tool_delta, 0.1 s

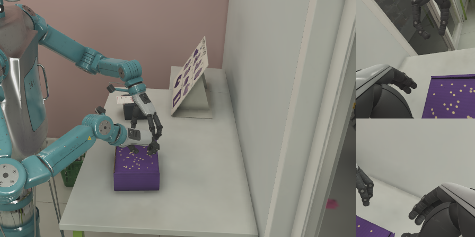R -76 733 1146, 8 86 51, 99 -13 7, 26, tips 15 27 124, 21 67 126, 4 68 126. L -84 765 1316, -5 100 -7, -75 1 66, 91, tips 15 6 124, 21 -100 126, 4 -100 126. Base. Camera 933, 2 47 88, 100 -5 0

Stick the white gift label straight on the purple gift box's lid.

R500500499500500500499t500500500i500500500m500500500 L500500499500500500501t500500500i500500500m500501500 B500500500
